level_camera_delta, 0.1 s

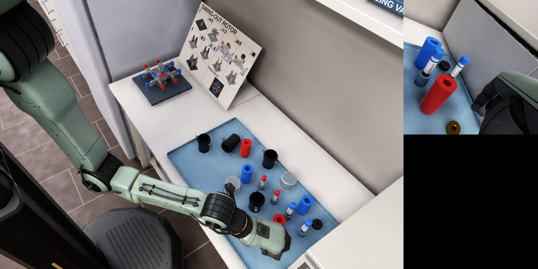R 178 891 284, 11 99 -4, 97 -11 -20, 59, tips 20 2 149, 20 108 150, 8 52 89, -13 48 80. Base. Camera 949, -1 79 62, 100 2 0

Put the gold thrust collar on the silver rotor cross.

R521506503503510508487t500509499i500490494m500500499r500500500 B500500500
